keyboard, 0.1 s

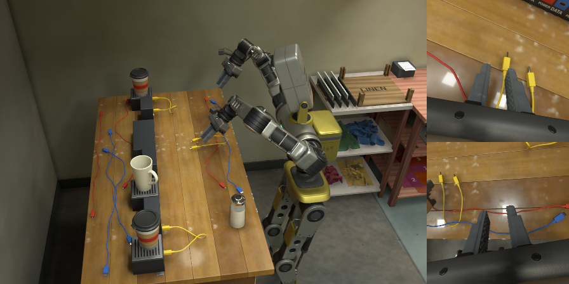R 33 1110 1867, -55 82 -18, -31 0 95, 25. L -38 1245 1629, -66 71 -24, -34 0 94, 22. Base. Camera 2411, 0 61 79, 100 0 0

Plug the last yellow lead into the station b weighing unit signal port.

L> d1 f1 w7 q1
